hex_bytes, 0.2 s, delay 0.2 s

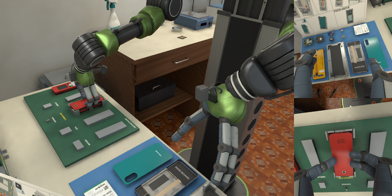R -205 457 661, -2 100 3, 62 4 -78, 28, tips 0 -23 129, 12 22 131, -12 22 130. L 108 337 311, -43 82 -37, -40 19 89, 126, tips 0 75 145, 12 -74 147, -12 -74 147. Base. Camera 491, 1 55 84, 100 -3 0

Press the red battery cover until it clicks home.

8057F982B800800800C7F8008008008008008008008008007FB7FD7FB800800800000800800800800800800800800800800800800
